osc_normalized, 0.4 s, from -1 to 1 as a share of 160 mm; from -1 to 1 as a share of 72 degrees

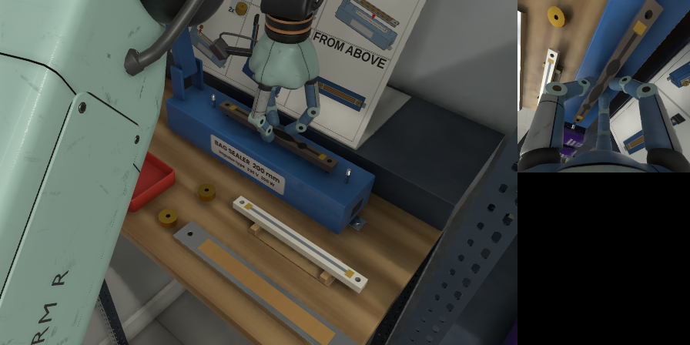R 576 -35 92, -3 0 -100, 91 -41 -3, 21, tips 0 -21 146, 15 9 145, -15 9 145. Base. Camera 48 -141 517, 70 17 -70, 28 -96 4

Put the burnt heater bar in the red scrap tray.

[-0.005, 0.003, 0.093, 0.000, 0.000, 0.000, 0.91, 0.000, 0.000, 0.000, 0.000, 0.000, 0.000, 0.000, 0.000, 0.000, 0.000, 0.000, 0.000]
